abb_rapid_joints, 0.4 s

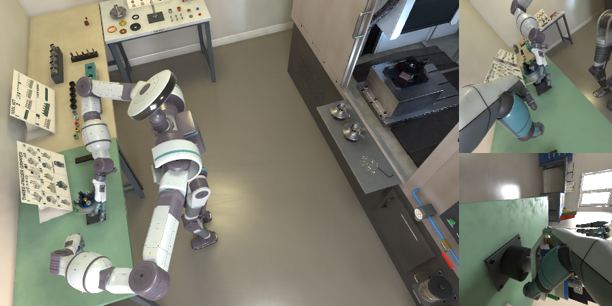R joints 85 41 -117 124 -2 -37 14, 542 20 97, 79 6 -62, -15 98 -11, 112, tips 23 14 155, 38 178 119, 3 115 153. L joints 111 72 -120 108 124 -52 -69, 548 327 224, 5 0 -100, -6 100 0, 19, tips 22 -31 153, 23 -85 155, 9 -55 93. Torso joints 570. Base. Camera -76 993 1805, -11 -52 -84, -96 28 -5
T_ROB_R: MoveAbsJ [85.2,41.2,-117.4,124.1,-1.9,-37.4,13.6], vmax, fine, tool0;
T_ROB_R: g_MoveTo 111.6;
T_ROB_R: Set_thumb [23.2,14.4,155.3];
T_ROB_R: Set_index [37.8,177.6,119.0];
T_ROB_R: Set_middle [3.0,115.2,153.3];
T_ROB_L: MoveAbsJ [111.4,71.6,-119.7,107.6,124.3,-52.4,-68.9], vmax, fine, tool0;
T_ROB_L: g_MoveTo 19.0;
T_ROB_L: Set_thumb [21.9,-30.5,153.5];
T_ROB_L: Set_index [22.6,-85.3,154.6];
T_ROB_L: Set_middle [8.7,-54.6,92.6];
Set_torso [569.8];
Set_base [0.0,0.0,0.0];

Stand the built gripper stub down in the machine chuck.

T_ROB_R: MoveAbsJ [84.6,41.8,-116.9,125.0,-3.1,-37.9,13.8], vmax, fine, tool0;
T_ROB_R: g_MoveTo 96.6;
T_ROB_R: Set_thumb [15.0,25.9,154.4];
T_ROB_R: Set_index [37.7,177.6,118.9];
T_ROB_R: Set_middle [1.2,103.4,151.8];
T_ROB_L: MoveAbsJ [111.2,71.6,-119.9,107.6,124.3,-52.3,-68.9], vmax, fine, tool0;
T_ROB_L: Set_thumb [22.2,-30.9,153.4];
T_ROB_L: Set_index [22.4,-85.1,154.5];
T_ROB_L: Set_middle [8.6,-54.7,92.9];
Set_torso [570.8];
Set_base [0.1,0.1,0.0];
